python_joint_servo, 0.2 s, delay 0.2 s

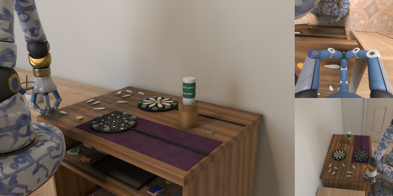R joints -32 15 8 137 -4 29 -19, 297 195 5, 0 0 -100, 45 89 0, 9, tips 0 -13 131, 11 6 131, -11 6 131. Torso joints 489. Base. Camera -233 -760 391, 72 62 -31, 65 -76 -3
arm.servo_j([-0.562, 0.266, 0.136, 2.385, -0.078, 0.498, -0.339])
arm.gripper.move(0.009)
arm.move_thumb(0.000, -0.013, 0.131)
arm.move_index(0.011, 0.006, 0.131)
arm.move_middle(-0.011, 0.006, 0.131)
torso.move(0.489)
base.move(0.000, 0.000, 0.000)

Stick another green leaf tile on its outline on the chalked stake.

arm.servo_j([-0.383, 0.162, 0.149, 2.367, -0.043, 0.616, -0.732])
arm.gripper.move(0.000)
arm.move_thumb(0.000, -0.008, 0.128)
arm.move_index(0.004, 0.003, 0.127)
arm.move_middle(-0.004, 0.002, 0.127)
